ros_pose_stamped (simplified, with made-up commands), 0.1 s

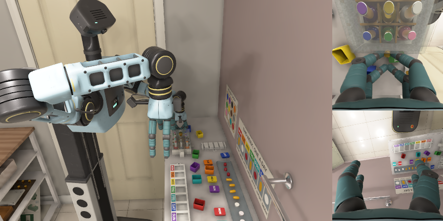R 365 -304 456, 0 0 -100, 0 100 0, 112, tips 19 -66 131, 19 66 131, -19 66 131, -19 -66 131. L 340 369 52, 0 0 -100, -99 -14 0, 8, tips 19 12 131, 19 -13 131, -19 -6 130, -19 5 130. Base. Camera 471 -840 831, -15 87 -46, 99 14 -5
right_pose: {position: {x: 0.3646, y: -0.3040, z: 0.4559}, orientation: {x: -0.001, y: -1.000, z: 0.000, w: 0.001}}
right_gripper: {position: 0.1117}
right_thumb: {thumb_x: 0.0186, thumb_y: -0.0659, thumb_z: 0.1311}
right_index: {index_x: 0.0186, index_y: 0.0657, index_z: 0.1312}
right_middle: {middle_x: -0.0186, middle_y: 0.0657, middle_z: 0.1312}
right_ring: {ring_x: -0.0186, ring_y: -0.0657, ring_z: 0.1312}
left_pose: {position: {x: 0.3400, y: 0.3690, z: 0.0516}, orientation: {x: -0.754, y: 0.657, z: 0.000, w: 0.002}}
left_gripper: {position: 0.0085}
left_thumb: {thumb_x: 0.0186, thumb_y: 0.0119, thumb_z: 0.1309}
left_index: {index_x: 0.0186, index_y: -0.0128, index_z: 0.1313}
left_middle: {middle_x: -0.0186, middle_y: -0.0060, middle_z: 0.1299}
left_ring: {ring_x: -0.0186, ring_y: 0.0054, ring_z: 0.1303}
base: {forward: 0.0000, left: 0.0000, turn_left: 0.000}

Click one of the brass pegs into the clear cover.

right_pose: {position: {x: 0.3642, y: -0.3041, z: 0.4560}, orientation: {x: -0.001, y: -1.000, z: 0.000, w: 0.001}}
left_pose: {position: {x: 0.3387, y: 0.3690, z: 0.0510}, orientation: {x: -0.753, y: 0.658, z: 0.001, w: 0.000}}
left_gripper: {position: 0.0081}
left_thumb: {thumb_x: 0.0186, thumb_y: 0.0134, thumb_z: 0.1310}
left_index: {index_x: 0.0186, index_y: -0.0133, index_z: 0.1313}
left_middle: {middle_x: -0.0186, middle_y: -0.0066, middle_z: 0.1299}
left_ring: {ring_x: -0.0186, ring_y: 0.0070, ring_z: 0.1303}
base: {forward: -0.0001, left: 0.0000, turn_left: 0.000}
